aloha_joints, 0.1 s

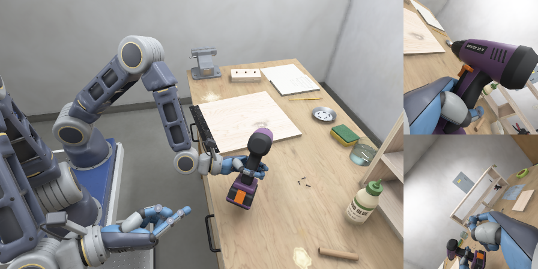R joints 66 2 -2 138 94 85 -37, 508 -316 360, 61 78 12, 79 -58 -21, 0, tips 27 66 80, 24 89 104, 5 34 54, -9 32 49. L joints -3 44 36 117 21 -65 77, 764 -152 181, 67 -74 5, -71 -61 35, 22, tips 14 -23 102, 16 -65 104, 3 -50 104, -11 -54 101. Torso joints 554. Camera 559 -586 759, 7 73 -68, 99 -14 -4
[-0.048, 0.775, 0.624, 2.047, 0.369, -1.138, 1.341, 0.27, 0.014, -0.023, 0.102, 0.016, -0.065, 0.104, 0.003, -0.050, 0.104, -0.011, -0.054, 0.101, 1.148, 0.043, -0.038, 2.410, 1.637, 1.482, -0.648, 0.00, 0.027, 0.066, 0.080, 0.024, 0.089, 0.104, 0.005, 0.034, 0.054, -0.009, 0.032, 0.049, 0.554]

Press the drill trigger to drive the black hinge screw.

[0.066, 0.694, 0.689, 2.130, 0.364, -1.004, 1.448, 0.09, 0.015, -0.046, 0.095, 0.017, -0.052, 0.103, 0.004, -0.041, 0.101, -0.010, -0.051, 0.100, 1.069, 0.118, 0.025, 2.388, 1.647, 1.452, -0.619, 0.00, 0.028, 0.065, 0.080, 0.024, 0.093, 0.102, 0.005, 0.034, 0.054, -0.008, 0.031, 0.050, 0.554]
